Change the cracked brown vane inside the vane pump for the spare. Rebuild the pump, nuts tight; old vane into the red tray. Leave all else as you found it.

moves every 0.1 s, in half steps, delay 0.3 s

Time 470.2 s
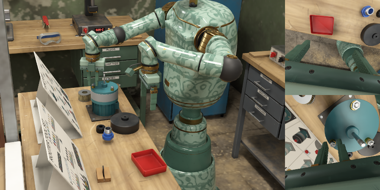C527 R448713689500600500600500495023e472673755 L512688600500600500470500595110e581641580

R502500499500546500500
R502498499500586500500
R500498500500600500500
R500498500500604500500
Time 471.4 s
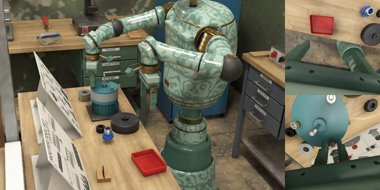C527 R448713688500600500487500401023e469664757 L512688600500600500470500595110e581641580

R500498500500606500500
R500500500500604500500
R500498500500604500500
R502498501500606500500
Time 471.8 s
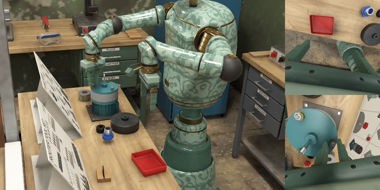C527 R448713688500600500420500440023e468660758 L512688600500600500470500595110e581641580

R502498501499604498500
R500498500499604498500
R500500500500606500500
R500500500500604500500
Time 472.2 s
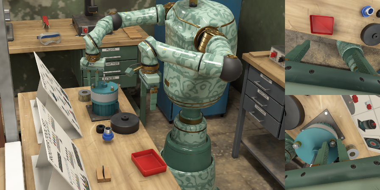C527 R448713688500600500401500517023e468655758 L512688600500600500470500595110e581641580

R501498502500602500500
R502498501500606500500
R502498499500606500500
R500498500499604498500
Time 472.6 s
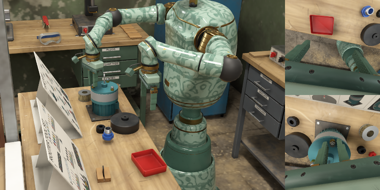C527 R448713688500600500444500583023e467650757 L512688600500600500470500595110e581641580

R501498502499604498500
R501498502500596500500
R500500500500560500500
R502500499500520500500
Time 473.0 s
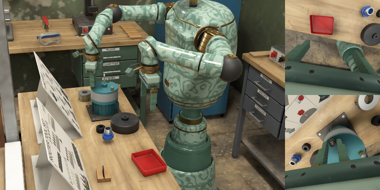C527 R448713688500600500521500598023e467645756 L512688600500600500470500595110e581641580

hold
hold
R501498502500498500477
hold
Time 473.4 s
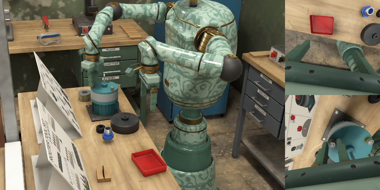C527 R448713688500600500555500583023e468642756 L512688600500600500470500595110e581641580

hold
hold
R502498501500494500500
R502498501500456500500
R502498501500414500500
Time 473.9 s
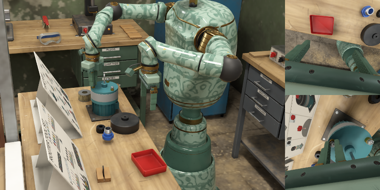C527 R448713688500600500555500584012e468642756 L512688600500600500470500595110e581641580

R502498501500398500500
R502498501500396500500
R502498501500396500500
R502498501500396500500
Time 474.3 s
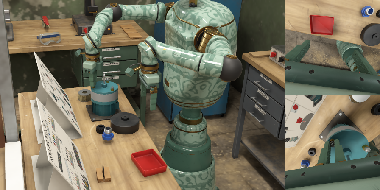C527 R448713688500600500524500597012e467644756 L512688600500600500470500595110e581641580

R502498501500396500500
R502498501500396500500
R502498501500394500500
R502498501500396500500
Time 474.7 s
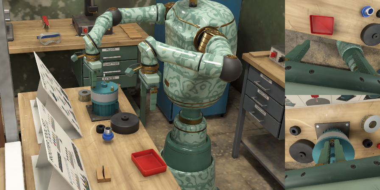C527 R448713688500600500447500585012e467650757 L512688600500600500470500595110e581641580

R501498502500396500500
R501498502500396500500
R501498502500394500500
R501498502500396500500
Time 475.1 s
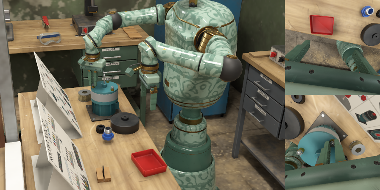C527 R448713688500600500402500520012e468655758 L512688600500600500470500595110e581641580

R501498502500396500500
R501498502501396502500
R501498502501396502500
R501498502500394500500
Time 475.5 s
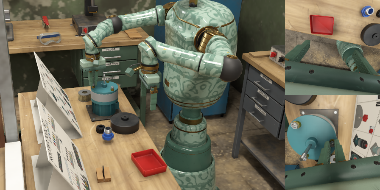C527 R448713688500600500418500443012e468660758 L512688600500600500470500595110e581641580

R501498502500396500500
R501498502498396501500
R501498502498394501500
R501498502500394500500
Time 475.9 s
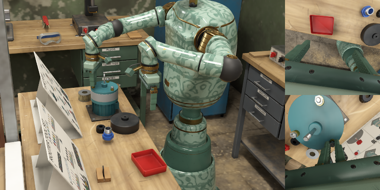C527 R448713688500600500484500401012e469665757 L512688600500600500470500595110e581641580

R501498502500394500500
R501498502498396501500
R501498502498396501500
R501498502501402502500
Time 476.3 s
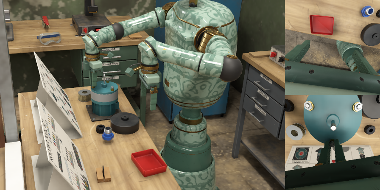C527 R448713688501600500560499420012e471669756 L512688600500600500470500595110e581641580

R501498502501440502500
R501498502500480500500
hold
hold
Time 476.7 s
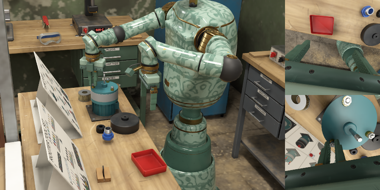C527 R448713688500600500599500486012e472673755 L512688600500600500470500595110e581641580

R501498502500500500511
hold
hold
hold
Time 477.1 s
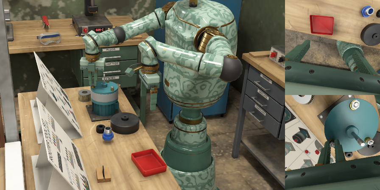C527 R448713688500600500600500495012e472673755 L512688600500600500470500595110e581641580

R502498499500524500500
R502498499500568500500
R502500499500596500500
R500500500500604500500
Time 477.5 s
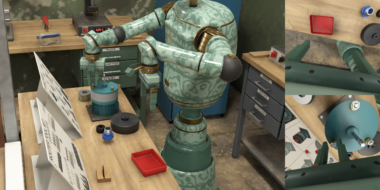C527 R448713689500600500600500493023e472673755 L512688600500600500470500595110e581641580

R500498500500604500500
R501498502500606500500e495486506
R501498502500606500500
R502498499500604500500
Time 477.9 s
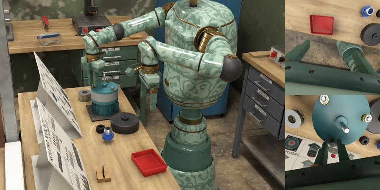C527 R448713688500600500570500429023e471669756 L512688600500600500470500595110e581641580

R502500499500604500500
R500500500499606498500
R501498502499606498500
R501498502500604500500
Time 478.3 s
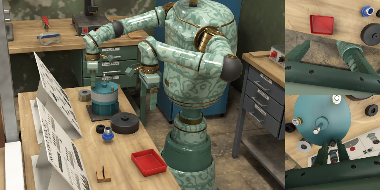C527 R448713688500600500498500400023e470665757 L512688600500600500470500595110e581641580

R501498502500604500500
R502500499500604500500
R500498500500604500500
R500498500500604500500
